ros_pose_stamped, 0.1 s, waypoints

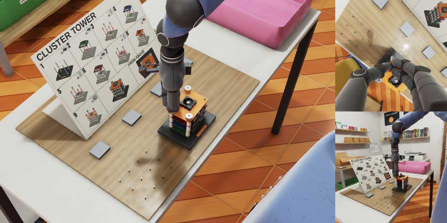R 556 9 141, -1 1 -100, 86 -52 -1, 4, tips 0 -14 177, 15 12 178, -15 13 178. Camera -79 463 1088, 51 -35 -78, -57 -82 0
pose: {position: {x: 0.5557, y: 0.0093, z: 0.1415}, orientation: {x: -0.871, y: -0.491, z: 0.002, w: 0.007}}
gripper: {position: 0.0039}
thumb: {thumb_x: 0.0000, thumb_y: -0.0141, thumb_z: 0.1767}
index: {index_x: 0.0152, index_y: 0.0118, index_z: 0.1778}
middle: {middle_x: -0.0152, middle_y: 0.0127, middle_z: 0.1780}

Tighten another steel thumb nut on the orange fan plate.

pose: {position: {x: 0.5572, y: 0.0106, z: 0.1388}, orientation: {x: -0.979, y: -0.202, z: 0.003, w: 0.011}}
gripper: {position: 0.0038}
thumb: {thumb_x: 0.0000, thumb_y: -0.0136, thumb_z: 0.1763}
index: {index_x: 0.0152, index_y: 0.0134, index_z: 0.1789}
middle: {middle_x: -0.0152, middle_y: 0.0137, middle_z: 0.1790}
